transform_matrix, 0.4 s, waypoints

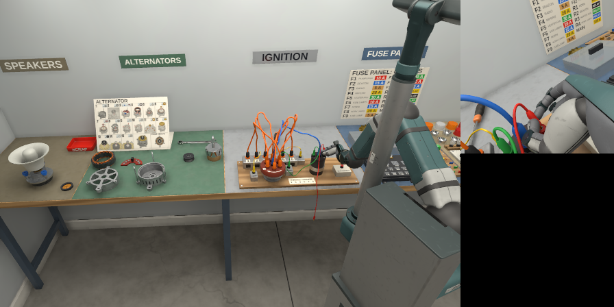R 166 677 992, -43 75 -50, 88 46 -8, 0, tips 20 37 106, 20 55 108, 7 45 63. Base. Camera -700 -344 1895, 28 76 -58, 93 -36 -2
matrix: -0.172 0.885 -0.433 0.166 0.479 0.459 0.748 0.677 0.861 -0.078 -0.503 0.992; gripper: 0.000; thumb: 0.020 0.037 0.106; index: 0.020 0.055 0.108; middle: 0.007 0.045 0.063
base: 0.000 0.000 0.000

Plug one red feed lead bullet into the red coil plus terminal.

matrix: -0.168 0.886 -0.431 0.167 0.492 0.454 0.743 0.664 0.854 -0.088 -0.512 0.985; thumb: 0.020 0.056 0.093; index: 0.022 0.036 0.094
